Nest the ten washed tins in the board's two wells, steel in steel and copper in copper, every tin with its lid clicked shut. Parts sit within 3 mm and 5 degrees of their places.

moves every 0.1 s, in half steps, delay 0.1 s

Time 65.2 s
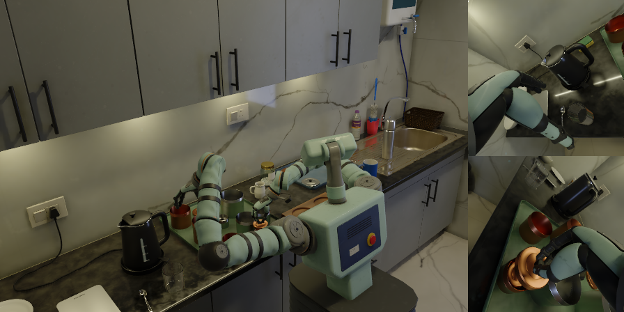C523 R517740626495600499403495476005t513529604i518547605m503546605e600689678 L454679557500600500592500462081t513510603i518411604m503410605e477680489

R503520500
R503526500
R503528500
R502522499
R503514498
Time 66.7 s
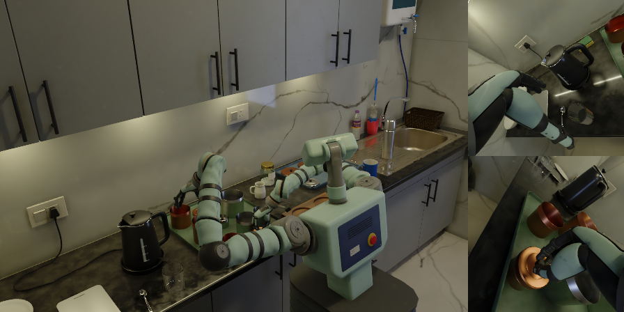C523 R517750626495600499403495476005t513529604i518547606m503546605e600697678 L454679557500600500592500462081t513510603i518411604m503410605e477680489

R502502499
R502492499
R502474499
R503452498
R503426498500502500500
R500406497500506500500
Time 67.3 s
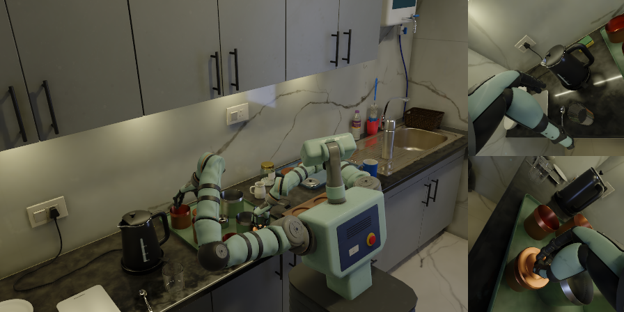C523 R517745626495600499403495476005t513529604i519548606m504546605e600693678 L454679557500600500592500462081t513510603i518411604m503410605e477680489

R489396491500506500500
R472400485500504500500
R448420475500504500500
R428446463498506501500
R415476455498506501500
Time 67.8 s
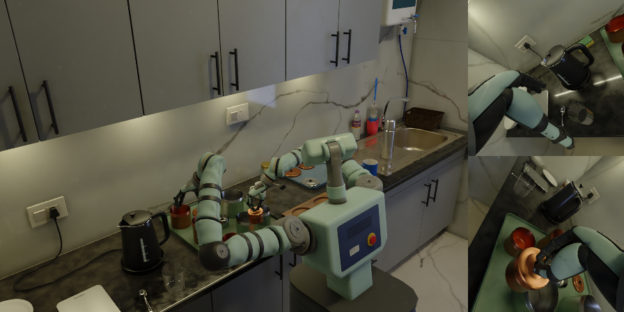C523 R510720623495600499402495481005t513529604i519548606m504546605e595676672 L454679557500600500592500462081t513510603i518411604m503410605e477680488

R412504454501504502500
R422530459501504502500
R438548468500506503500
R465550481
R487540492
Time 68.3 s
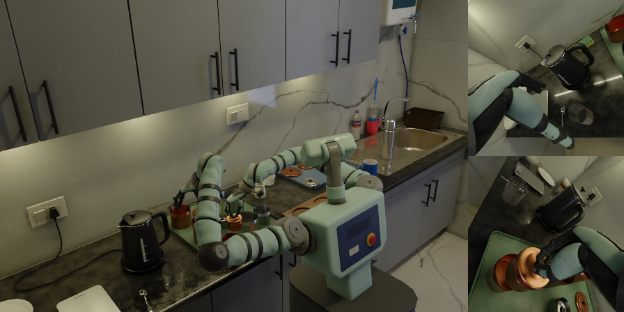C523 R488724611496600499401496486005t513529604i519548606m504546605e574678658 L454679557500600500592500462081t513510603i518411604m503410605e477680489

R499522498
hold
hold
hold
R503504500500502503500
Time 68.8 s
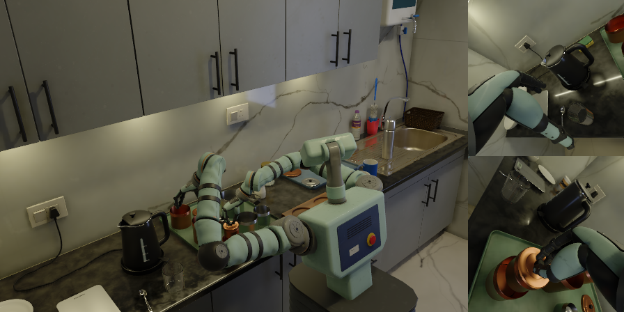C523 R486730610495600499401495486005t513529604i519548606m504546605e572682658 L454679557500600500592500462081t513510603i518411604m503410605e477680489

R504512502
R504524502500500503500
R504536502
R504542499
R504544499
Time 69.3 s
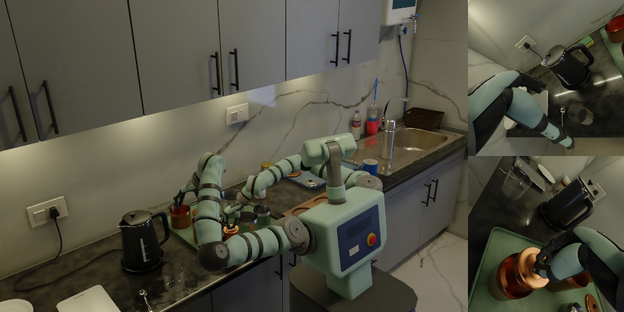C523 R486736611493600498401493487005t513529604i519548606m504546605e572686659 L454679557500600500592500462081t513510603i518411604m503410605e477680489

R504538499
R504532499
R503526500e496514498
R503520500
R503512498
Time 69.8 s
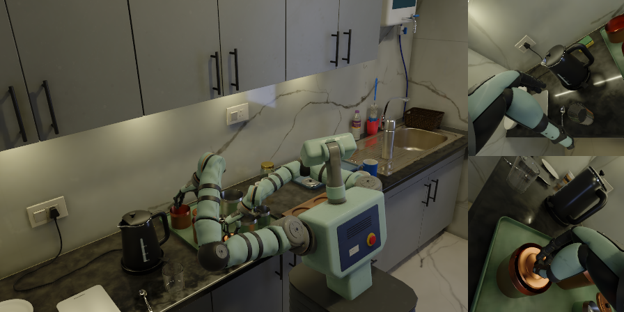C523 R486746611493600498401493487005t513529604i519548606m504546605e571692659 L454679557500600500592500462081t513510603i518411604m503410605e477680489

R502508499
R503502500
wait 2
Rt500510497i499493497m500497498
R503496500t500504499i500497499m500499499
Rt500499500i500501500m500501500
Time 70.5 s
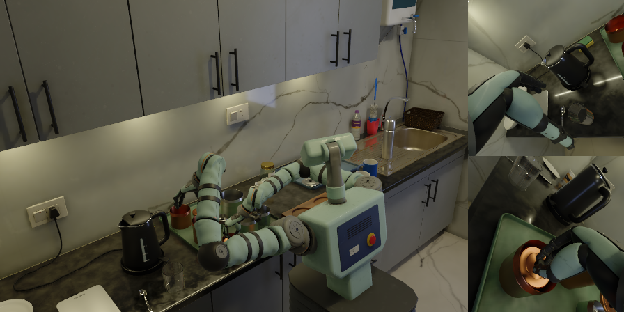C523 R486749611493600498401493487006t513529604i519548606m503546605e571694659 L454679557500600500592500462081t513510603i518411604m503410605e477680489

Rt500499500i500501500m500501500
R504494499t500498500i500502500m500502500
R503492498t500498500i500502500m500503500
R502488499t500494500i500507500m500508500
R503482500t500490500i499512499m500513500
R503476500
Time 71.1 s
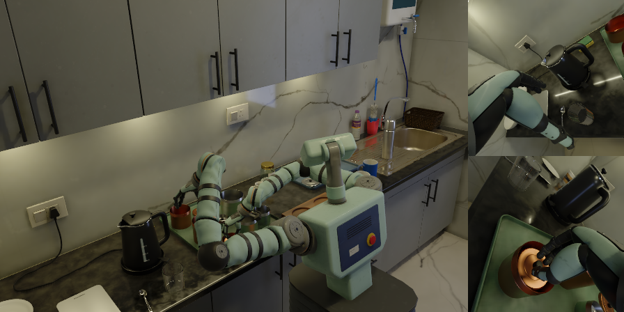C523 R486748611493600498401493487016t513524605i519553606m503552605e571693659 L454679557500600500592500462081t513510603i518411604m503410605e477680489

R504470499t500495500
R503468498i500502500
R503468498
R503480500
R503492500
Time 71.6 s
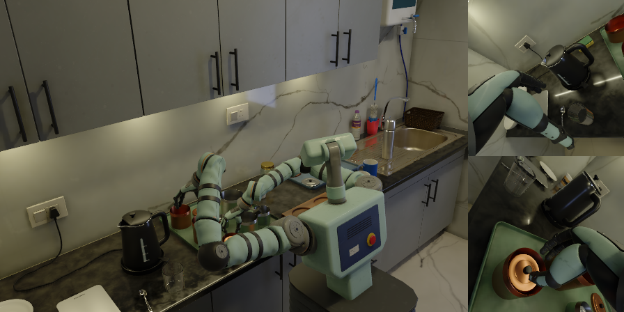C523 R486740611493600498401493487032t513517605i518562605m503561605e571688659 L454679557500600500592500462081t513510603i518411604m503410605e477680489

hold
hold
R511488505
R524480513
R544480528
R563484544
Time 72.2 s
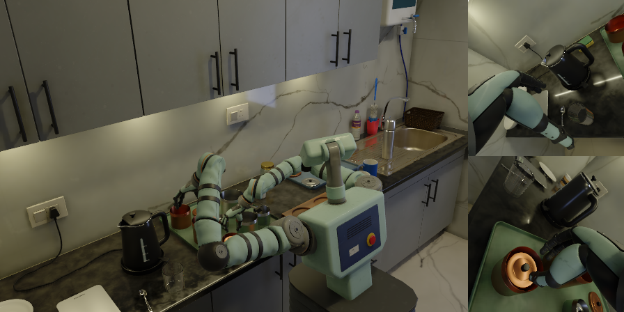C523 R488738612493600498401493487032t513517605i518562605m503562605e573687661 L454679557500600500592500462081t513510603i518411604m503410605e477680489

R574490553
R582496557
R583498559500500497500
R583500559
R582500557
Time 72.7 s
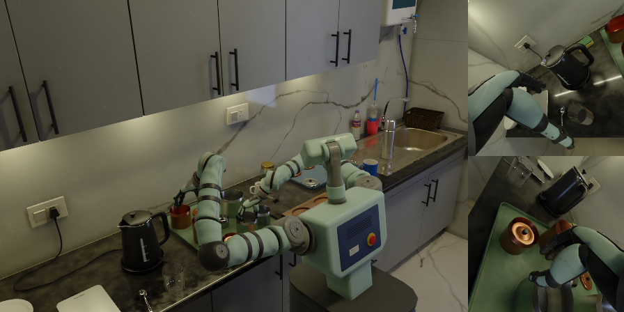C523 R507737627493600499401493487032t513517605i518562605m503562605e593685674 L454679557500600500592500462081t513510603i518411604m503410605e477680489

R583502559500500497500
R583510559
R581518556500500497500
R570532548
R555546540500500497500e556518503
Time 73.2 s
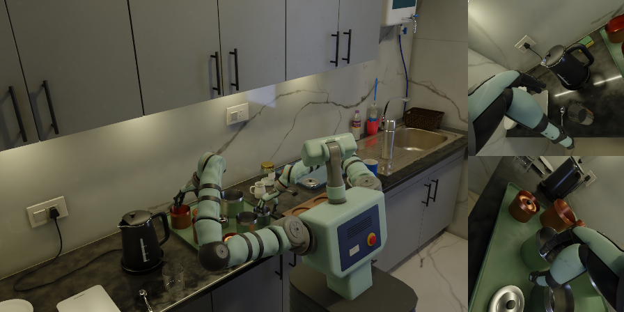C523 R529739643493600499401493487032t513517605i518562605m503562605e620687681 L454679557500600500592500462081t513510603i518411604m503410605e477680488

R533544523
R516534509
R506518501
R502504499
hold
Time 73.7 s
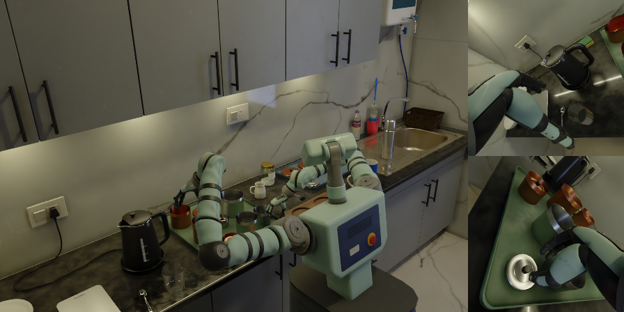C523 R537749649494600499401494487032t513517605i518562605m503562605e628691682 L454679557500600500592500462081t513510603i518411604m503410605e477680488

hold
R503508500t500504500i499497500m500497500
R503522500t500506500i499495500m500495500
R502530499m500495500
R502532499t500505500i500495500m500495500
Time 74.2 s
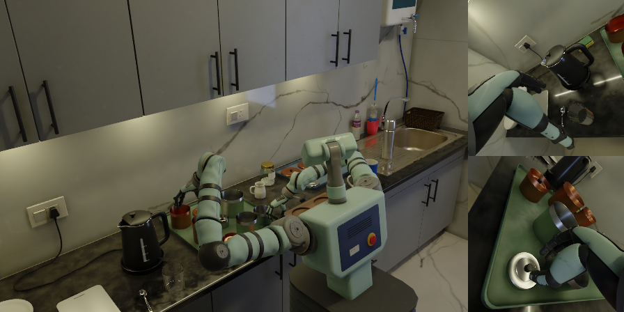C523 R537752649495600499401495487027t513520605i518559605m503559605e628693682 L454679557500600500592500462081t513510603i518411604m503410605e477680488

R503524500t500504500i500495500m500495500
R503516500t500504500i500495500m500495500
R502508499t500504500i500495500m500495500
R502504499t500504500i500495500m500495500
Rt500505500i500495500m500494500
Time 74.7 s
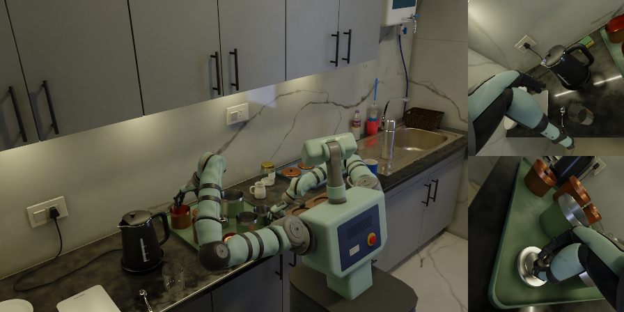C523 R537759649495600499401495487013t513526605i517552605m503552605e627698682 L454679557500600500592500462081t513510603i518411604m503410605e477680488

Rt500503500i500499500m500494500
Rt500500499m500494500
Rt500504499i500496499m500499499
Rt501509497i500492498m500498498
Rt501512496i500491497
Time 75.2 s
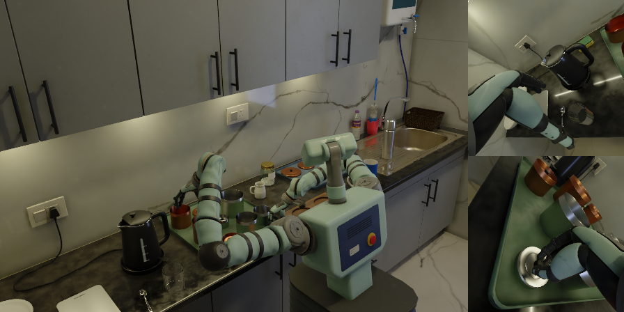C523 R537759649495600499401495487008t513527605i518550606m503546606e627698682 L454679557500600500592500462081t513510603i518411604m503410605e477680488

hold
Rt500511497
R502500499
Rt501510497
hold
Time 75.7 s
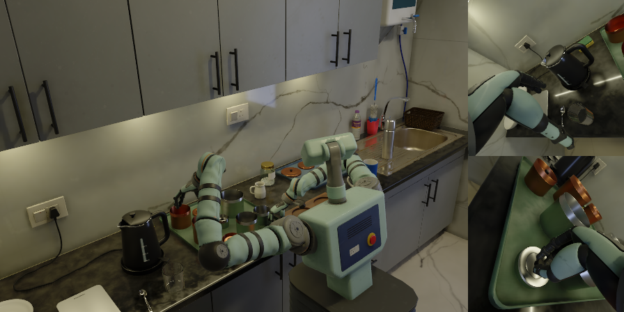C523 R537759649495600499401495487006t512529604i518549605m503546605e627698682 L454679557500600500592500462081t513510603i518411604m503410605e477680488

Rt502512496i499491497m501497498
Rt502514495m501496498
Ri499490496
R502492499
R502476499
R502454499500502500500t502514495m500496498
R502430499500506500500
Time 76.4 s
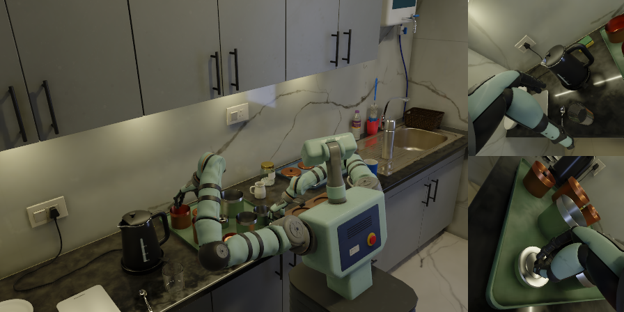C523 R537756649495600499401495487005t512530604i519549605m504546605e628697682 L454679557500600500592500462081t513510603i518411604m503410605e477680488

R497412500500508500500
R487404499500510500500
R469410505500510500500
R445420509500510500500
R428442512500510500500t503514495
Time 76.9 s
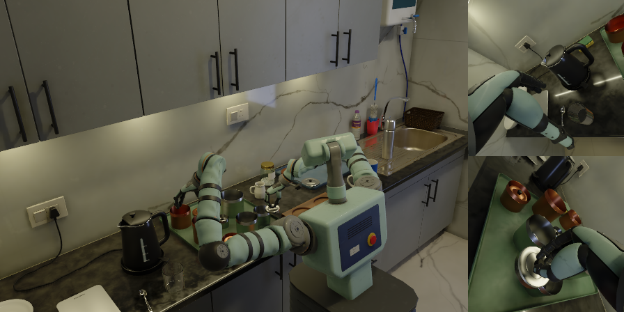C523 R531733650495600500400495496005t512530604i519549605m504546605e626683681 L454679557500600500592500462081t513510603i518411604m503410605e477680488

R415466515500510500500
R407484517501510502500
R404496516501510502500
R405502518501510502500
R405504518502510503500
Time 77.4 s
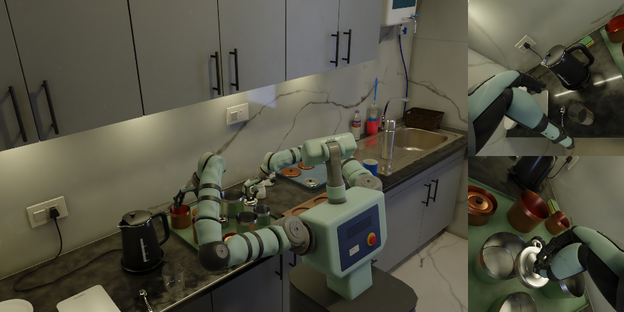C523 R506727654496600500400496505005t513530604i519549605m504546605e604680677 L454679557500600500592500462081t513510603i518411604m503410605e477680488

R405508518502510503500
R407514517502510503500
R415524515502510503500
R427540514502510503500
R449546511502508503500e448532463
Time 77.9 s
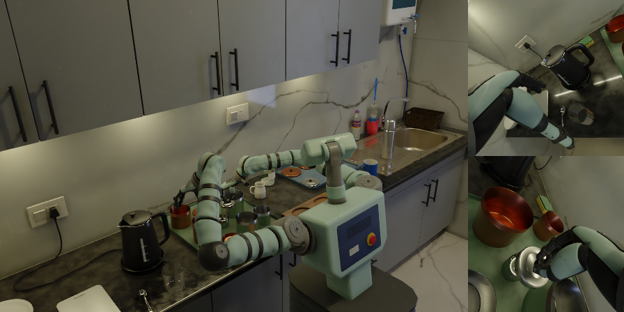C523 R482730658496600500401496513005t513530604i519549605m504546605e580686666 L454679557500600500592500462081t513510603i518411604m503410605e477680488

R476542507501506502500t504514495i498489496
R494526502501504502500
R503510500t504512497i498490497m500497499
R504502499t502510497i499491497m500498499
R504498499501500502500
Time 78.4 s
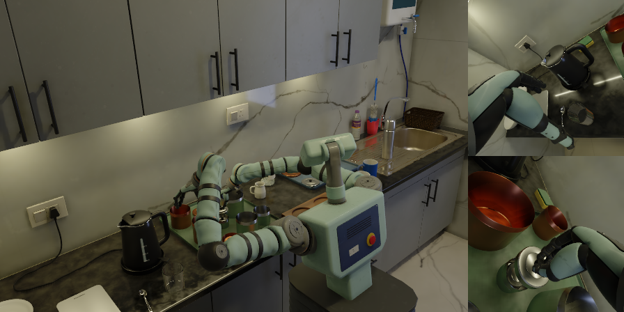C523 R474739660496600501402496518006t515530605i517550606m504546605e573691661 L454679557500600500592500462081t513510603i518411604m503410605e477680489

hold
hold
R503510498
R504522499
R504526499
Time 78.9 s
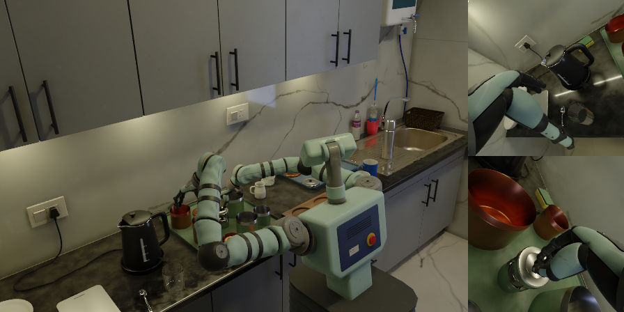C523 R474742660495600501402495518006t515529605i518549606m504546605e573692661 L454679557500600500592500462081t513510603i518411604m503410605e477680489

R504526499
R504522499
R504514499
R504510499
R504508499t500510497m500499500
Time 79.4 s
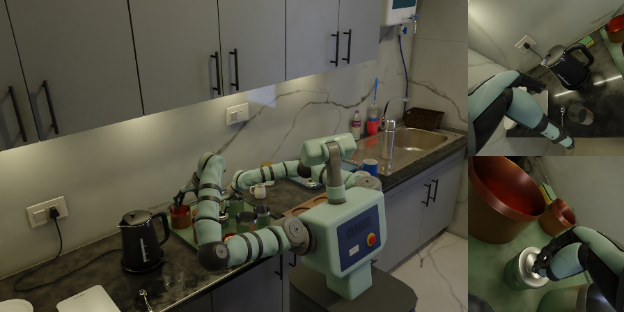C523 R474748660495600501402495518006t514529605i518549606m504546605e573696662 L454679557500600500592500462081t513510603i518411604m503410605e477680489

R502508499
R502508499
R504510499
R504514499t501512496i499490496m500498499
R503514500t501513496i499489496
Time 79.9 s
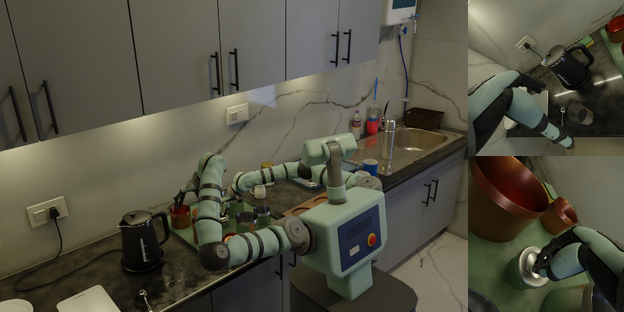C523 R475750660495600501402495518005t514530604i518549606m503546605e573697661 L454679557500600500592500462081t513510603i518411604m503410605e477680489

Rt501513495i499488495m500497498
hold
hold
R502502499i500488496m501497499
R502492499
R502476499
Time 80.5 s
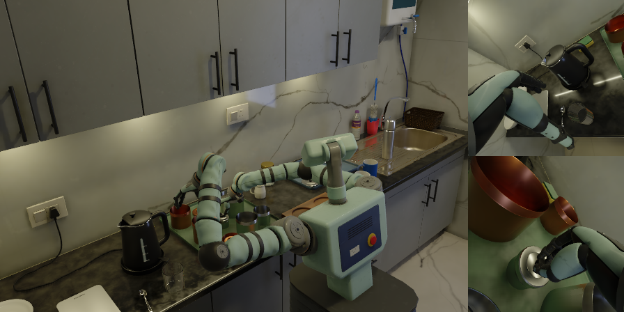C523 R475750660495600501402495518005t513530604i517550606m503546605e573698661 L454679557500600500592500462081t513510603i518411604m503410605e477680489

R504456499501502502500
R512432499501504502500
R522416499500506500500
R538412502500508500500e529440514
R555418505500508500500
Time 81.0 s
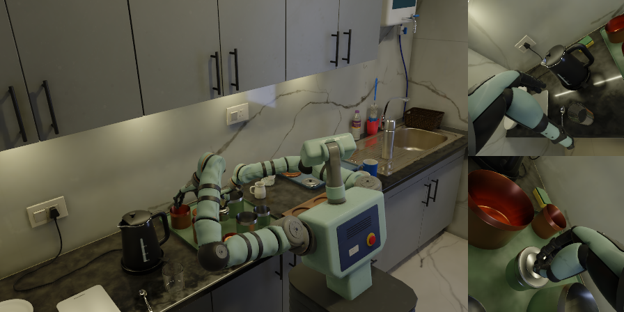C523 R476737660495600501402495521005t513530604i519549606m504546605e575690663 L454679557500600500592500462081t513510603i518411604m503410605e477680489

R572432508499508498500
R586448511499510498500
R596464511499510498500
R601478512499508498500
R601488512499508498500
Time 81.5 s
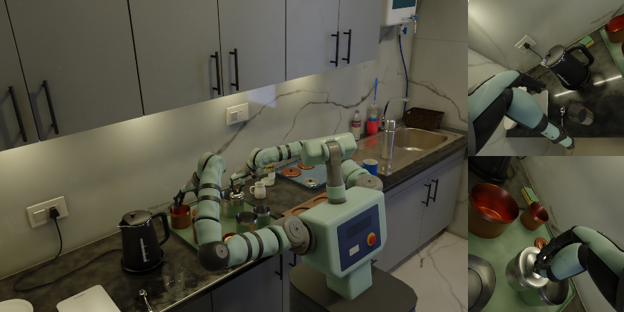C523 R496721663494600502405494529005t513530604i519549606m504546605e594675672 L454679557500600500592500462081t513510603i518411604m503410605e477679488

R598500512499508498500
R586522511499508498500
R569540508499508498500e552510512
R542542505499506498500t502513496i498488495e527510508
R518534502
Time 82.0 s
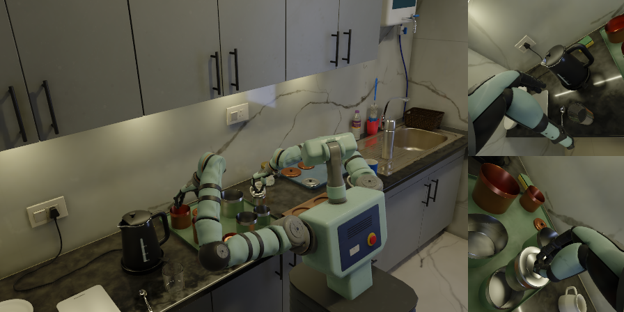C523 R520725666494600502407493536005t513530604i519549606m504547605e615674678 L454679557500600500592500462081t513510603i518411604m503410605e477680488

R506518498
hold
hold
hold
hold
R503504500499502498500
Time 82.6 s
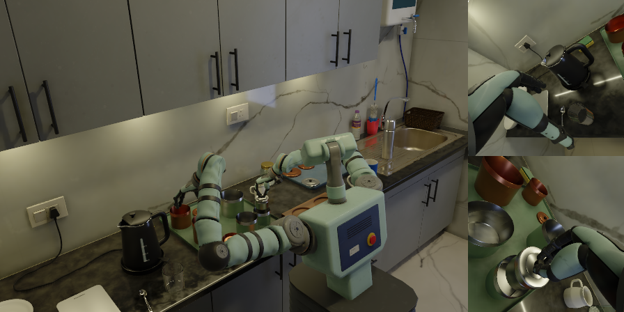C523 R522730666495600502407494537006t513529604i517549605m504546605e617676678 L454679557500600500592500462081t513510603i518411604m503410605e477680488

R502512503
R502524503500500500500
R503536500
R502542499
R502542499
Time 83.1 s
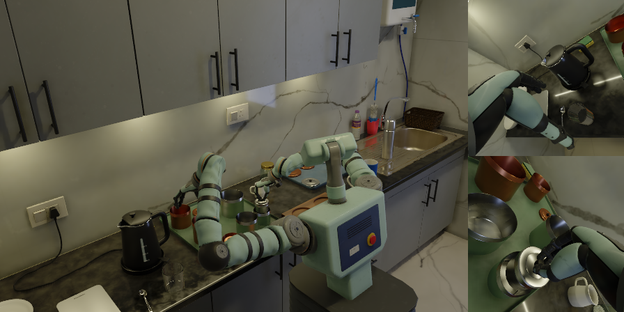C523 R522736666496600502408495538006t513529604i517549605m504546605e616679679 L454679557500600500592500462081t513510603i518411604m503410605e477680488

R504538499
R504532499
R503526500
R502520499
R503512498
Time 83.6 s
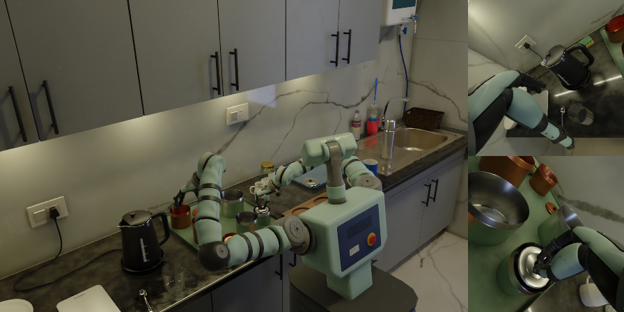C523 R522747667496600502408495538006t513529604i517549605m504546605e614685680 L454679557500600500592500462081t513510603i518411604m503410605e477680488

R503508498
hold
R503498500
hold
hold
Rt502507498i500494498m500499499
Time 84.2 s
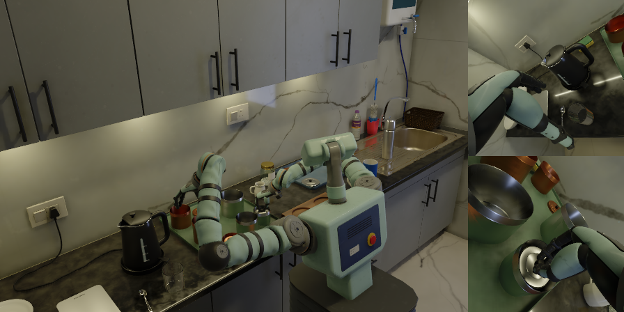C523 R522749667496600502408495538006t513529605i517549606m504546605e614687681 L454679557500600500592500462081t513510603i518411604m503410605e477680488

R503496500t499500500i500499500m500500501
Rt500499500i500501500m500501500
R502496499t500498500i500502500m500502500
R502494499t500498500i500502500m500503500
R503492498t500498500i500503500m500503500
R503488498t500493500i500508500m500510500
R503484500t500491500i500510500m500512500
R503476500
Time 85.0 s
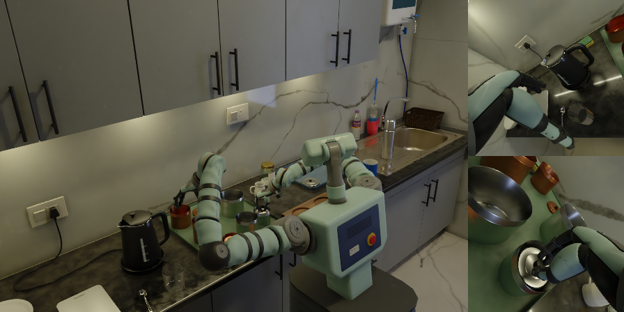C523 R522748666495600502408495538015t512524605i518553606m504551605e614686680 L454679557500600500592500462081t513510603i518411604m503410605e477680488

R502470499
R502468499
R503470500
R504480499
hold
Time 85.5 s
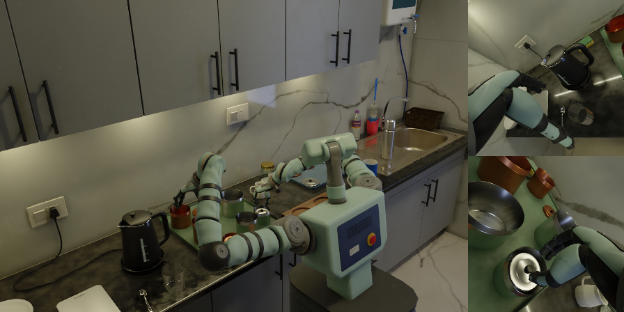C523 R522741666495600502408495538032t512517605i518561606m504561606e615682680 L454679557500600500592500462081t513510603i518411604m503410605e477680488

R503496500
hold
R500496500
R492490503
R485484506
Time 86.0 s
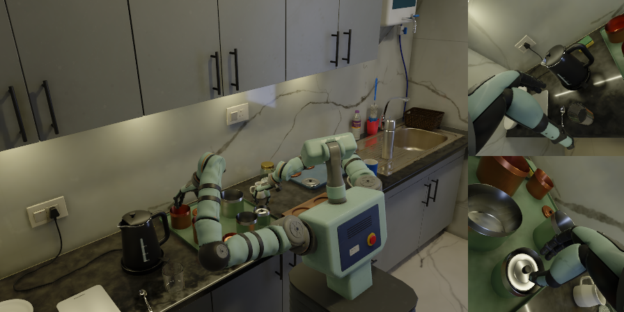C523 R521740667495600502408495538032t512517605i518561606m504561606e615682680 L454679557500600500592500462081t513510603i518411604m503410605e477680488

R477486506
R476490507
R485494506
hold
hold
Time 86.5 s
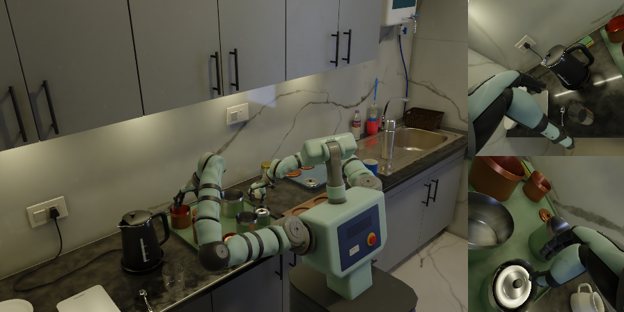C523 R516738669496600502408495538032t512517605i518561606m504561606e610681679 L454679557500600500592500462081t513510603i518411604m503410605e477680488

hold
hold
hold
Rt500497500i499504500m500497498
Rt500489501i498513501m500485489
Rt500480500i496522500m501477474
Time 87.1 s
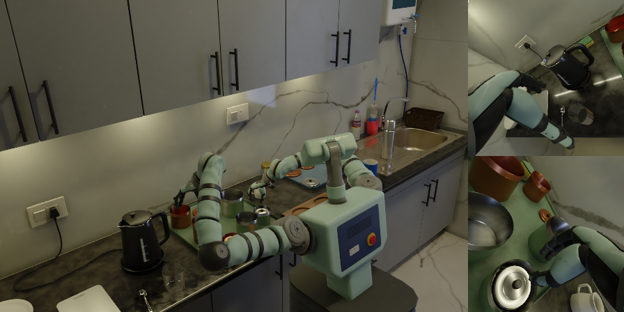C523 R516738669495600502408495538032t512517605i517562606m504561605e610681679 L454679557500600500592500462081t513510603i518411604m503410605e477680488

Rt500477499i496523498m501479466
Rt500482498m501489471
hold
Rm500499493
Rm500500496
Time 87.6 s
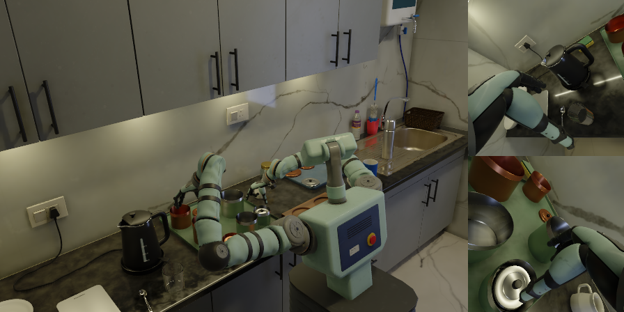C523 R516738669495600502408495538058t512491604i513588604m505536567e610681679 L454679557500600500592500462081t513510603i518411604m503410605e477680488

Rm500501497
Rt501505501i500495501
Rt501509499i500489497
Rt501513495i500484490
Rt500513488i500486487
Rt499511488i500490490
